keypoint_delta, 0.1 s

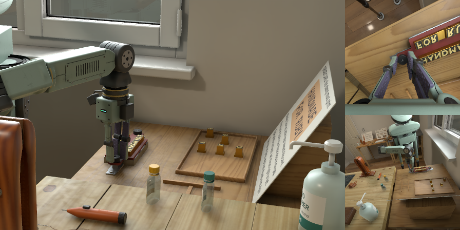R -122 540 1337, 0 100 0, 59 0 81, 24. Base. Camera 585, 1 31 95, 100 -4 0

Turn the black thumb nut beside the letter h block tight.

R499500501490500520511500478 B500500500
